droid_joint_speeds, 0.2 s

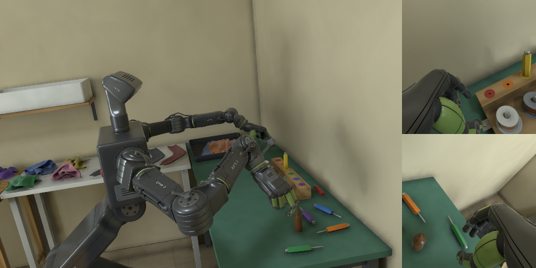R joints 70 69 -59 116 49 -109 104, 461 -407 122, 15 4 -99, 37 -93 2, 31, tips 15 23 125, 24 70 126, 6 70 125, -10 40 66, -22 39 60. L joints 78 43 -72 78 -102 46 -153, 654 174 105, 10 -37 -92, -97 19 -18, 25, tips 15 -19 124, 15 -75 125, 6 -43 74, -10 -40 66, -21 -39 60. Torso joints 276. Base. Camera 55 -1254 663, 20 94 -29, 96 -24 -12

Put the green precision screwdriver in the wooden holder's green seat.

[-0.18, -0.01, -0.02, -0.15, -0.16, -0.11, 0.56, 0.67, 0.000, 0.000, 0.000, 0.000, 0.000, 0.000, 0.000, 0.000, 0.000, 0.000, 0.000, 0.000, 0.000, 0.000, 0.000, 0.00, 0.00, 0.00, 0.00, 0.00, 0.00, 0.00, 0.74, 0.000, 0.000, 0.000, 0.000, 0.000, 0.000, 0.000, 0.000, 0.000, 0.000, 0.000, 0.000, 0.000, 0.000, 0.000, 0.000, 0.000, 0.000, 0.00]
